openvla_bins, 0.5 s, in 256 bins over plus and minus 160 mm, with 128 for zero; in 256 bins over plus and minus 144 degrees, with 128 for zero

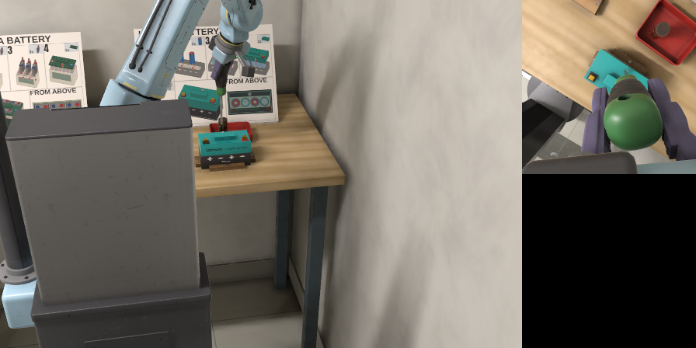R -114 -257 1596, -36 65 67, 58 -40 71, 32. Camera 835, 1 -86 -50

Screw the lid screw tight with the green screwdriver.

138 130 126 128 94 108 64
